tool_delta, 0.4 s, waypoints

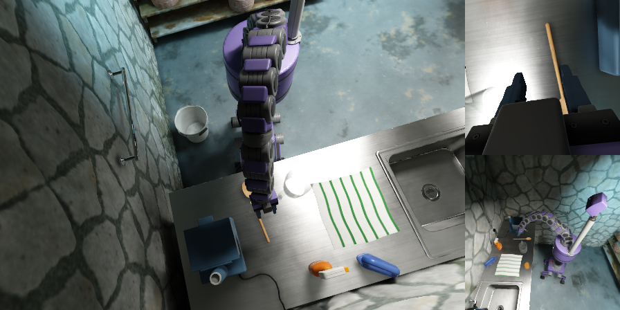R 55 1032 109, 12 93 -36, -95 1 -30, 52. Base. Camera 1212, -7 94 32, 100 8 0

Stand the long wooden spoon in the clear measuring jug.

R529522595500501499500 B500500501
